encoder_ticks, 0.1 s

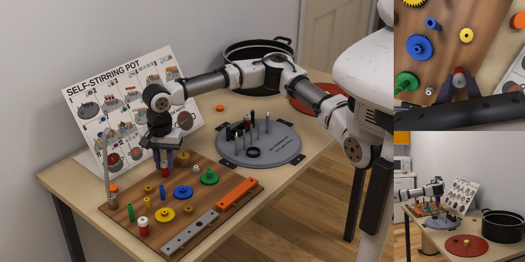R joints 15 98 -90 93 98 -89 128, 702 289 48, 0 1 -100, 77 64 0, 25. Torso joints 540. Base. Camera -193 831 835, 67 -50 -54, -63 -78 -6
2218,3162,1023,3107,3164,1035,3506,25,540,0,0,2048

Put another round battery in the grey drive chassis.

2237,3181,1052,3112,3185,1008,3497,16,540,0,0,2048
